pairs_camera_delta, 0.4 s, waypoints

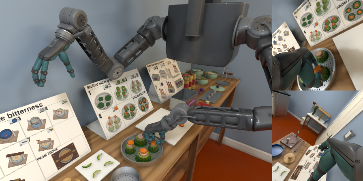R -279 -42 607, 0 92 40, -63 31 -71, 96, tips 15 -12 123, 21 106 124, 4 106 125, -13 107 122. L 77 248 803, -4 92 38, 93 17 -32, 13, tips 16 -25 107, 18 -62 109, 6 -45 63, -10 -43 56. Camera 1427, 0 -92 -40

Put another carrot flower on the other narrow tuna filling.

R: position x=+0 y=+0 z=+0 thumb thumb_x=+0 thumb_y=+0 thumb_z=+0 index index_x=+0 index_y=+0 index_z=+0 ring ring_x=+0 ring_y=+0 ring_z=+0 | L: position x=-3 y=-8 z=-3 grip=+7 thumb thumb_x=-1 thumb_y=+6 thumb_z=+0 index index_x=-1 index_y=-6 index_z=+0 middle middle_x=+0 middle_y=+0 middle_z=+0 ring ring_x=+0 ring_y=+0 ring_z=+0
